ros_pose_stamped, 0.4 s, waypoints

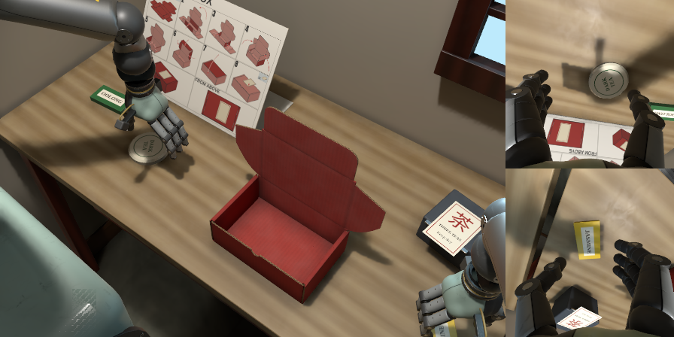R 571 -373 94, 0 0 -100, -61 79 0, 74, tips 0 -46 145, 23 45 147, 0 45 147, -23 45 147. L 534 356 100, 1 -1 -100, -18 98 -1, 122, tips 0 70 145, 23 -69 146, 0 -69 146, -23 -69 146. Base. Camera 66 -349 990, 47 41 -78, 65 -76 -1
right_pose: {position: {x: 0.5710, y: -0.3730, z: 0.0941}, orientation: {x: 0.322, y: -0.947, z: 0.002, w: 0.000}}
right_gripper: {position: 0.0739}
right_thumb: {thumb_x: 0.0000, thumb_y: -0.0465, thumb_z: 0.1448}
right_index: {index_x: 0.0230, index_y: 0.0451, index_z: 0.1466}
right_middle: {middle_x: 0.0000, middle_y: 0.0451, middle_z: 0.1469}
right_ring: {ring_x: -0.0230, ring_y: 0.0450, ring_z: 0.1469}
left_pose: {position: {x: 0.5336, y: 0.3558, z: 0.0996}, orientation: {x: -0.089, y: 0.996, z: -0.006, w: 0.006}}
left_gripper: {position: 0.1215}
left_thumb: {thumb_x: 0.0000, thumb_y: 0.0704, thumb_z: 0.1453}
left_index: {index_x: 0.0230, index_y: -0.0690, index_z: 0.1463}
left_middle: {middle_x: 0.0000, middle_y: -0.0688, middle_z: 0.1464}
left_ring: {ring_x: -0.0230, ring_y: -0.0689, ring_z: 0.1464}
base: {forward: 0.0000, left: 0.0000, turn_left: 0.000}

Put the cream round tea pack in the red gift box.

right_pose: {position: {x: 0.5709, y: -0.3719, z: 0.0942}, orientation: {x: 0.322, y: -0.947, z: 0.002, w: 0.000}}
right_gripper: {position: 0.0747}
right_thumb: {thumb_x: 0.0000, thumb_y: -0.0473, thumb_z: 0.1448}
right_index: {index_x: 0.0230, index_y: 0.0455, index_z: 0.1466}
right_middle: {middle_x: 0.0000, middle_y: 0.0455, middle_z: 0.1469}
right_ring: {ring_x: -0.0230, ring_y: 0.0454, ring_z: 0.1469}
left_pose: {position: {x: 0.5382, y: 0.4002, z: 0.0919}, orientation: {x: -0.102, y: 0.995, z: -0.005, w: -0.001}}
left_gripper: {position: 0.1221}
left_thumb: {thumb_x: 0.0000, thumb_y: 0.0711, thumb_z: 0.1443}
left_index: {index_x: 0.0230, index_y: -0.0693, index_z: 0.1466}
left_middle: {middle_x: 0.0000, middle_y: -0.0691, middle_z: 0.1467}
left_ring: {ring_x: -0.0230, ring_y: -0.0692, ring_z: 0.1466}
base: {forward: -0.0001, left: 0.0000, turn_left: 0.000}
